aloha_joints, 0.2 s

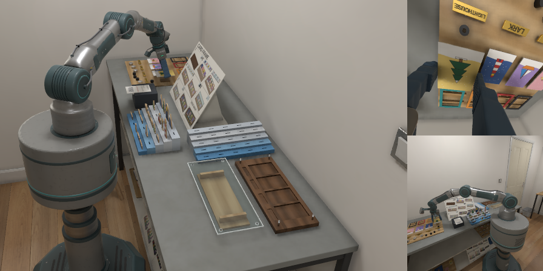R joints -65 70 44 -8 50 63, 401 741 63, 21 21 -95, -13 97 19, 71. Torso joints 194. Base. Camera 317 -1439 974, 12 85 -52, 99 -12 3
[-1.137, 1.225, 0.764, -0.131, 0.866, 1.094, 0.78, 0.194, 0.000, 0.000, 0.000]

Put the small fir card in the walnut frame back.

[-1.125, 1.068, 0.997, -0.136, 0.787, 1.094, 0.76, 0.194, 0.000, 0.000, 0.000]
